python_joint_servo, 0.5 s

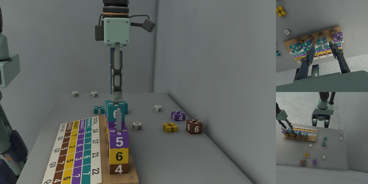R joints 79 45 54 92 -39 63 -10, 421 -363 1019, 1 1 -100, -9 -100 -1, 58. Torso joints 416. Base. Camera 308 -993 1197, 25 93 -27, 97 -25 4
arm.servo_j([1.381, 0.789, 0.942, 1.603, -0.684, 1.105, -0.175])
arm.gripper.move(0.058)
torso.move(0.416)
base.move(0.000, 0.000, 0.000)

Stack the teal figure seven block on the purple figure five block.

arm.servo_j([1.330, 0.691, 1.007, 1.713, -0.637, 1.101, -0.071])
